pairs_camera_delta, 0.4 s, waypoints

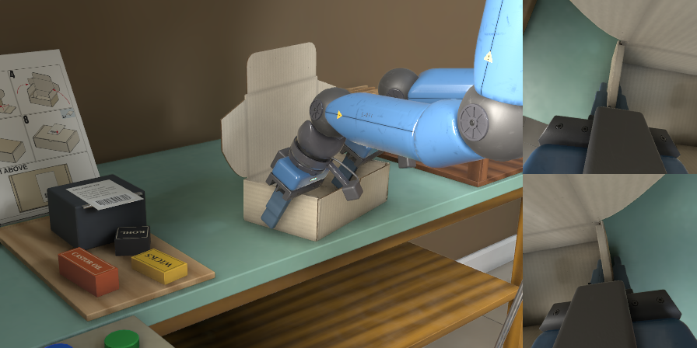R 159 11 1370, -37 71 60, 61 -30 73, 16. L 22 71 1192, -40 74 55, 62 -22 75, 13. Base. Camera 466, 0 -95 -32

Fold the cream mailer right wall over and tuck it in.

R: position x=+6 y=+20 z=+4 rotation rx=+0.9 ry=+0.2 rz=-0.4 grip=+14 | L: position x=-1 y=+5 z=+1 rotation rx=-0.1 ry=-0.5 rz=+3.1 grip=+17 | base forward=+0 left=+0 turn_left=+0.0
